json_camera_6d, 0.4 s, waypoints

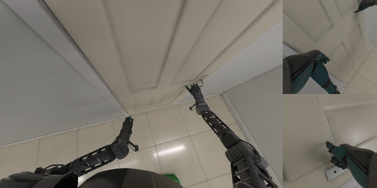R 464 -66 843, 27 -59 76, -50 -77 -41, 0, tips 65 96 79, 22 44 69, 5 46 66, -12 46 67. L -79 244 687, 0 36 93, -11 93 -36, 96, tips 15 12 123, 21 -106 124, 4 -106 125, -13 -107 122. Base. Camera 1710, 0 -36 -93
{"right": {"position": [0.464, -0.066, 0.843], "rotation": [-0.824, 0.266, 0.500, -0.496, -0.766, -0.409], "gripper": 0.000, "thumb": [0.065, 0.096, 0.079], "index": [0.022, 0.044, 0.069], "middle": [0.005, 0.046, 0.066], "ring": [-0.012, 0.046, 0.067]}, "left": {"position": [-0.079, 0.244, 0.687], "rotation": [0.994, 0.103, -0.039, -0.110, 0.927, -0.359], "gripper": 0.096, "thumb": [0.015, 0.012, 0.123], "index": [0.021, -0.106, 0.124], "middle": [0.004, -0.106, 0.125], "ring": [-0.013, -0.107, 0.122]}, "base": [0.000, 0.000, 0.000]}

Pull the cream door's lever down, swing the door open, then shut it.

{"right": {"position": [0.461, -0.090, 0.853], "rotation": [-0.818, 0.302, 0.489, -0.520, -0.752, -0.406], "gripper": 0.000, "thumb": [0.064, 0.096, 0.080], "index": [0.022, 0.044, 0.070], "middle": [0.005, 0.047, 0.066], "ring": [-0.012, 0.048, 0.067]}, "left": {"position": [-0.078, 0.244, 0.687], "rotation": [0.994, 0.103, -0.040, -0.110, 0.926, -0.360], "gripper": 0.096, "thumb": [0.015, 0.012, 0.123], "index": [0.021, -0.106, 0.124], "middle": [0.004, -0.106, 0.125], "ring": [-0.013, -0.107, 0.122]}, "base": [0.000, 0.000, 0.000]}
